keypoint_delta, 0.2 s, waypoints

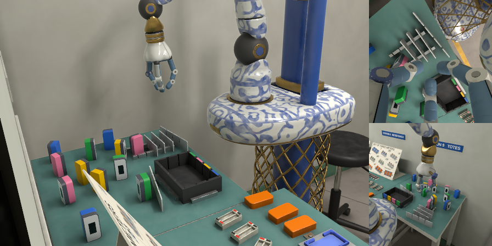R -88 337 1140, 8 100 1, 82 -6 -57, 22, tips 0 -19 147, 16 9 146, -16 9 146. Base. Camera 553, -2 38 92, 100 4 0

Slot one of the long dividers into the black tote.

R532542485498501495512498502i501500501m499500501 B500500500
